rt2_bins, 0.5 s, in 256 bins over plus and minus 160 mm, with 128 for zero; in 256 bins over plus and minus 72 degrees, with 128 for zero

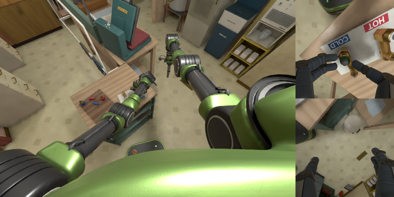R 689 -328 166, 10 -2 -100, 97 -21 10, 126, tips 0 -75 146, 12 74 147, -12 74 147. L 577 -56 65, 4 4 -100, 32 95 5, 30, tips 0 24 129, 12 -24 131, -12 -23 131. Base. Camera 97 -17 919, 42 -10 -90, -23 -97 0

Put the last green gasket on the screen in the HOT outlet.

0 128 128 128 128 128 128 0 128 128 128 128 128 128 128 128 128 114 163 151 128 128 129 192 128 128 128 128 128 128 128 128 128 128 128 128
